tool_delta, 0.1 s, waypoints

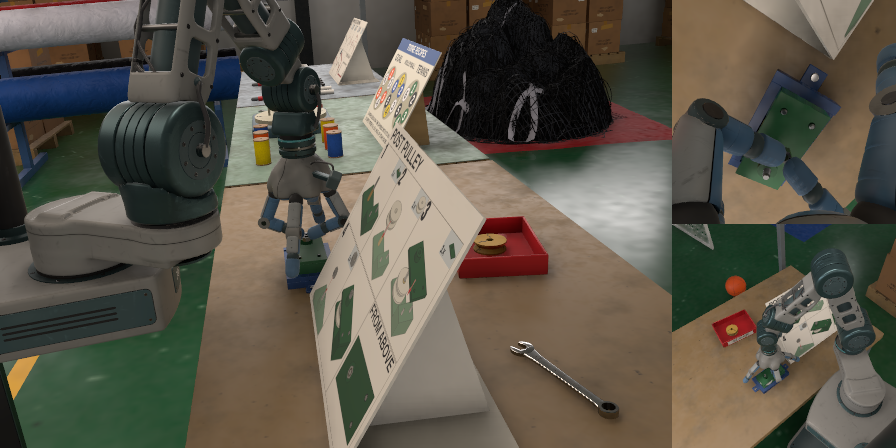R -80 421 1043, 0 100 0, -99 0 16, 5, tips 0 -11 127, 114 0 146, 0 12 127, -114 0 146. Base. Camera 471, -3 35 94, 100 8 0

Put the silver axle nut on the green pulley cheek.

R465510497500500486495t500503498i487500508m500496497r512500508 B500500500
